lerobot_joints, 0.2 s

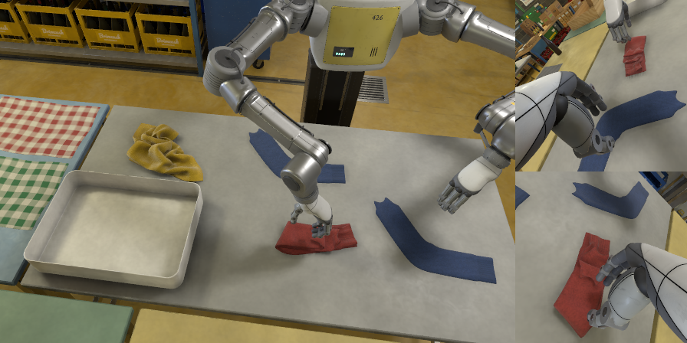R joints 83 52 -88 89 100 -57 -30, 700 -199 94, 0 -33 -94, 19 93 -32, 50, tips 13 18 134, 24 84 136, 6 84 135, -11 85 131. L joints 69 67 -67 109 88 -49 3, 666 203 175, -1 -1 -100, -59 81 0, 44, tips 14 -21 134, 25 -81 135, 7 -81 135, -11 -81 131. Torso joints 717. Base. Camera 1276 -343 1065, -62 1 -79, 0 100 1
{"right_j1.pos": 82.7, "right_j2.pos": 51.7, "right_j3.pos": -87.7, "right_j4.pos": 88.8, "right_j5.pos": 100.4, "right_j6.pos": -56.6, "right_j7.pos": -30.4, "right_grip.pos": 48, "right_thumb_x.pos": 13.2, "right_thumb_y.pos": 17.7, "right_thumb_z.pos": 133.8, "right_index_x.pos": 24.5, "right_index_y.pos": 84.0, "right_index_z.pos": 135.7, "right_middle_x.pos": 6.3, "right_middle_y.pos": 84.4, "right_middle_z.pos": 135.4, "right_ring_x.pos": -11.2, "right_ring_y.pos": 84.7, "right_ring_z.pos": 131.1, "left_j1.pos": 69.2, "left_j2.pos": 67.0, "left_j3.pos": -66.6, "left_j4.pos": 109.0, "left_j5.pos": 87.9, "left_j6.pos": -49.5, "left_j7.pos": 2.6, "left_grip.pos": 43, "left_thumb_x.pos": 13.7, "left_thumb_y.pos": -20.6, "left_thumb_z.pos": 133.7, "left_index_x.pos": 24.5, "left_index_y.pos": -81.1, "left_index_z.pos": 135.3, "left_middle_x.pos": 6.7, "left_middle_y.pos": -80.9, "left_middle_z.pos": 135.2, "left_ring_x.pos": -10.9, "left_ring_y.pos": -81.2, "left_ring_z.pos": 131.3, "t1.pos": 717.4, "forward.pos": 0.0, "left.pos": 0.0, "turn_left.pos": 0.0}

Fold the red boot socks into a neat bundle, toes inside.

{"right_j1.pos": 76.1, "right_j2.pos": 59.4, "right_j3.pos": -81.0, "right_j4.pos": 89.8, "right_j5.pos": 108.1, "right_j6.pos": -48.9, "right_j7.pos": -35.0, "right_grip.pos": 48, "right_thumb_x.pos": 13.1, "right_thumb_y.pos": 17.4, "right_thumb_z.pos": 134.0, "right_index_x.pos": 24.5, "right_index_y.pos": 83.8, "right_index_z.pos": 135.6, "right_middle_x.pos": 6.4, "right_middle_y.pos": 83.9, "right_middle_z.pos": 135.4, "right_ring_x.pos": -11.5, "right_ring_y.pos": 85.4, "right_ring_z.pos": 130.5, "left_j1.pos": 69.1, "left_j2.pos": 66.9, "left_j3.pos": -66.6, "left_j4.pos": 109.0, "left_j5.pos": 87.8, "left_j6.pos": -49.5, "left_j7.pos": 2.6, "left_grip.pos": 43, "left_thumb_x.pos": 13.4, "left_thumb_y.pos": -20.7, "left_thumb_z.pos": 133.7, "left_index_x.pos": 25.0, "left_index_y.pos": -81.1, "left_index_z.pos": 134.8, "left_middle_x.pos": 6.7, "left_middle_y.pos": -81.1, "left_middle_z.pos": 135.3, "left_ring_x.pos": -10.9, "left_ring_y.pos": -81.3, "left_ring_z.pos": 131.3, "t1.pos": 718.6, "forward.pos": 0.0, "left.pos": 0.2, "turn_left.pos": 0.0}
